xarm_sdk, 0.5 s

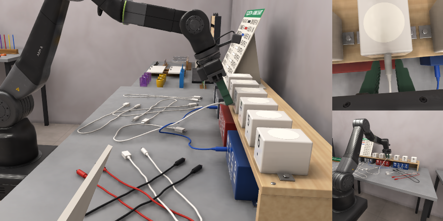R 739 -51 139, 45 0 -89, 0 -100 0, 23. Base. Camera 642 -938 362, -8 96 -28, 100 9 1
arm.set_servo_cartesian([738.6, -50.8, 138.9, 179.8, -26.7, 0.2])
arm.set_gripper_position(178)
base.move(0.0, 0.0, 0.0)

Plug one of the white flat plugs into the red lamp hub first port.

arm.set_servo_cartesian([683.9, -22.6, 180.3, 179.8, -26.7, -6.9])
arm.set_gripper_position(209)
base.move(0.0, -0.1, 0.0)
